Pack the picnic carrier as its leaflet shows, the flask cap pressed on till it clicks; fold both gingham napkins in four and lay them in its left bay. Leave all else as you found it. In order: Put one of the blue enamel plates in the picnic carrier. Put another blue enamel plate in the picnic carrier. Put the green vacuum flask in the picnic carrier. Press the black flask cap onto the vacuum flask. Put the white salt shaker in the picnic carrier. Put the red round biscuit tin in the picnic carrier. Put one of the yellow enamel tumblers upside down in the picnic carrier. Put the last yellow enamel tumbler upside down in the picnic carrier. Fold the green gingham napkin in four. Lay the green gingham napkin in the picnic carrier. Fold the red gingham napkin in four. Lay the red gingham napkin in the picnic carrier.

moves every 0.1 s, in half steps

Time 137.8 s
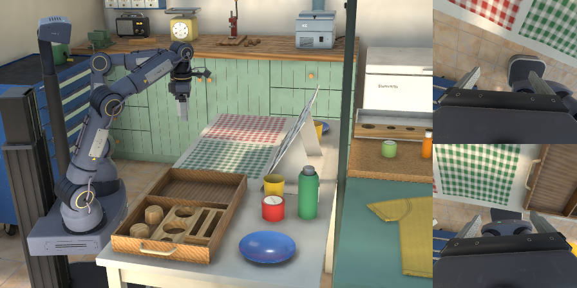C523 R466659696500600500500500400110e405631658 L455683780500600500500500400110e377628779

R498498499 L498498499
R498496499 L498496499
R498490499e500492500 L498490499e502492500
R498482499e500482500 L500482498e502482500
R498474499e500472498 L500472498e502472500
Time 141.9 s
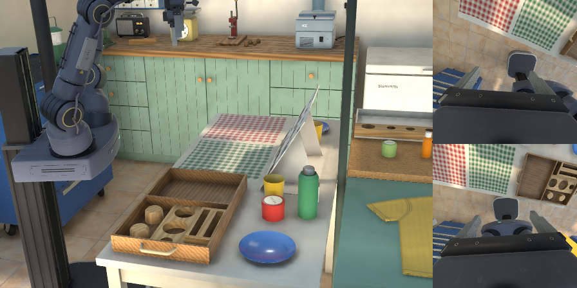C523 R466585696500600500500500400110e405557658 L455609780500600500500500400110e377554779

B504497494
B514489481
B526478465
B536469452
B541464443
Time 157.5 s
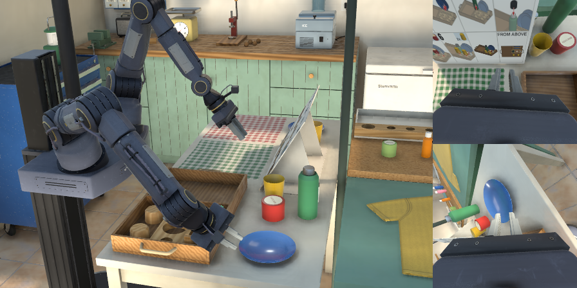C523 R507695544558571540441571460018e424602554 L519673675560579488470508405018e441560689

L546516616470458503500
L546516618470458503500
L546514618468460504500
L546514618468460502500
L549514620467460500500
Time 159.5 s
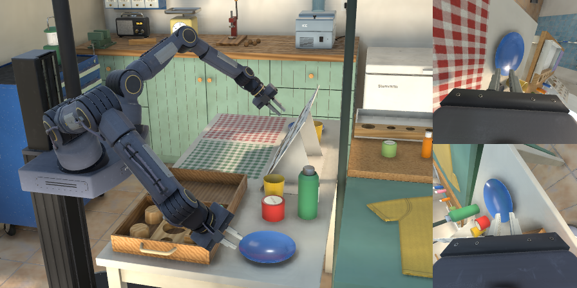C523 R507695544558571540441571460018e424602554 L566693791570571492571430492018e463605777

L505518519498496499500
hold
L498498500
hold
L500500498
L505514495
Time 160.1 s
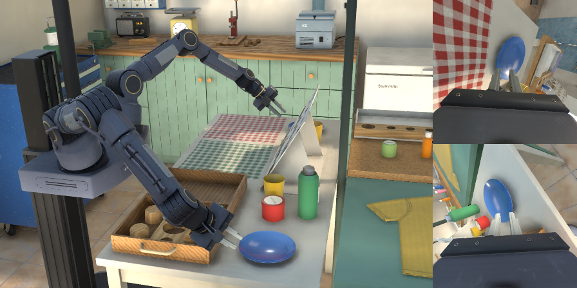C523 R507695544558571540441571460018e424602554 L566695792571571493570429493018e463609777

L512530491
L516540492
L517544496
L520540497
L522532497
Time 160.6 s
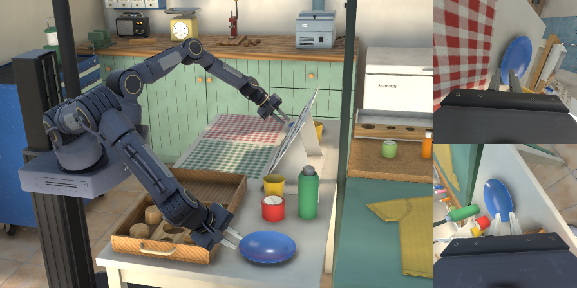C523 R507695544558571540441571460018e424602554 L571705791570571493570429493018e468619776

L520524497
L518520498
L512512497
hold
hold
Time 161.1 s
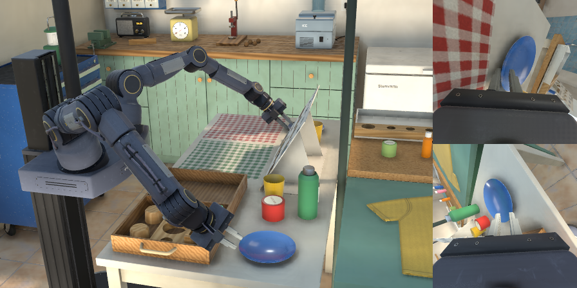C523 R507695544558571540441571460018e424602554 L575710790570571493570429493018e472625773

hold
hold
L498498500500500500482
hold
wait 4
L498502499
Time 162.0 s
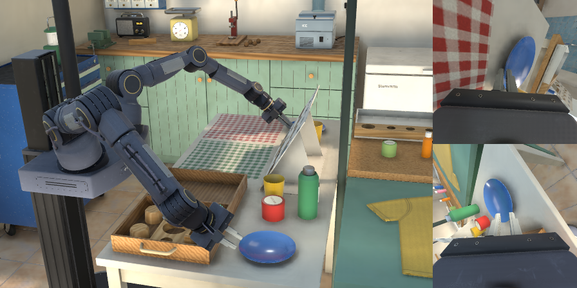C523 R507695544558571540441571460018e424602554 L575709790571570493570429493005e472625774

hold
hold
hold
L498482499
L498462499
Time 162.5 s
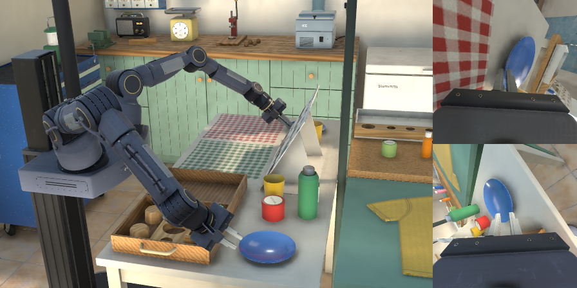C523 R507695544558571540441571460018e424602554 L576709790571570493569428493005e471624774

L496442499
L494436500
L500438500
L500452500
L498474499
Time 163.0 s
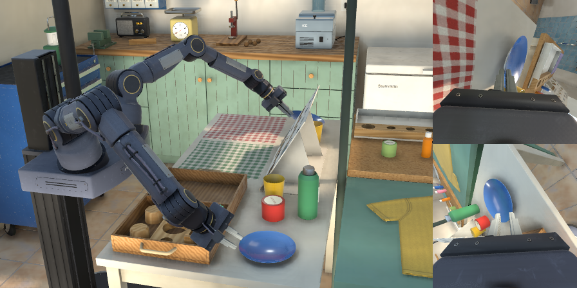C523 R507695544558571540441571460018e424602554 L575695790570571493571430493003e470613772

hold
hold
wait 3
L498496499
L497496497
hold
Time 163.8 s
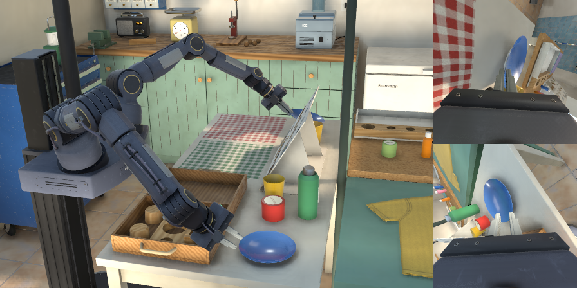C523 R507695544558571540441571460018e424602554 L575694790570571493570429493003e470612772

hold
hold
L487480499502502500500
L475458500506506499500
L459428500510510498500
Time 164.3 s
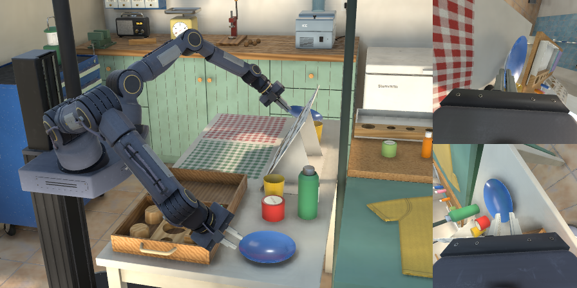C523 R507695544558571540441571460018e424602554 L572688790570571493570429489003e468607772

L446410497512514499500
L435398487516520500500
L429402472520524499500
L427414448525530500500
L428430427529534499500
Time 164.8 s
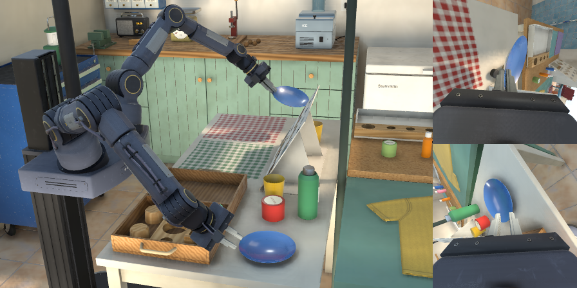C523 R507695544558571540441571460018e424602554 L555665782569572492565434462003e452583770

L433454405531536499500
L436472392531540499500
L442486385531540499500
L444490382531540499500
L447492386531538499500
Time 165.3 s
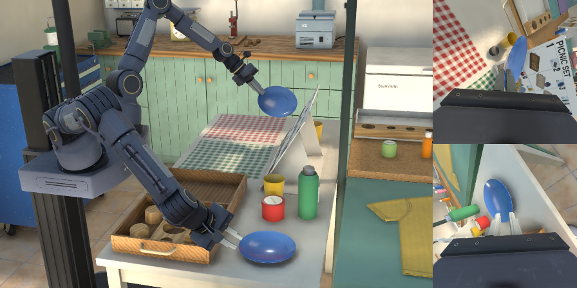C523 R507695544558571540441571460018e424602554 L540659754566574489544450426003e441568760

L445494386531540499500
L451494397526536498500
L457494412522530499500
L462494421520526499500
L466496430518524500500
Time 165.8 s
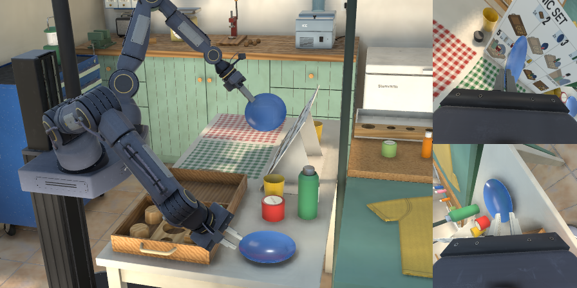C523 R507695544558571540441571460018e424602554 L529659729563576488520469407003e437559747

L468496432518522498500
L469494436516522498500
L468494432516522498500
L467496434518522500500
L468496432518524500500
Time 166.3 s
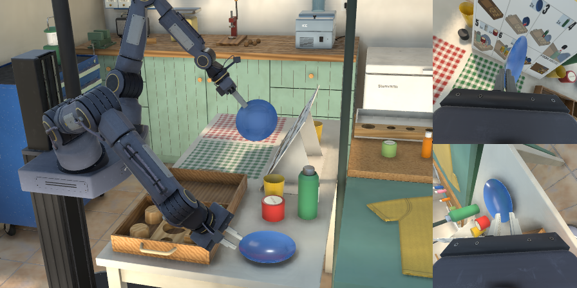C523 R507695544558571540441571460018e424602554 L521658712561578488500485401003e435554731

L466494428518524498500
L461494417522528497500
L456492400526534496500
L455492387528538497500
L457492385528540497500
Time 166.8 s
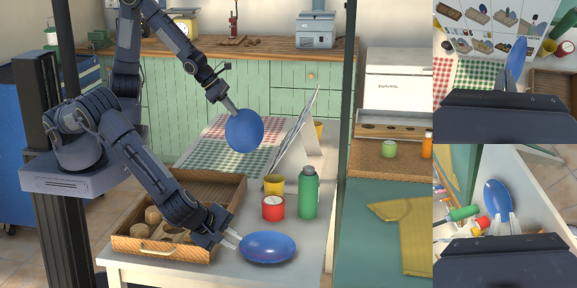C523 R507695544558571540441571461018e424602554 L511657687559580488471507404003e428551709

L458492383526540498500
L461492384526540496500
L462494380526542496500
L461494378526544496500e487512456
L464492381524544496500e498512466
